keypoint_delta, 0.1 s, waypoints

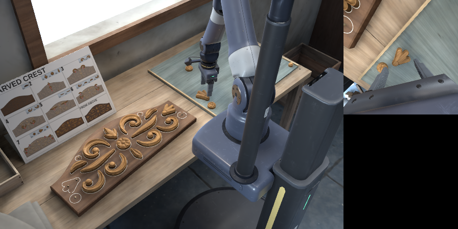R 155 1075 1253, 0 100 0, -25 0 97, 72. Base. Camera 1136, 0 70 71, 100 0 0

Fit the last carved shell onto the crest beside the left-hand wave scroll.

R500525501499500498501500498 B500500500
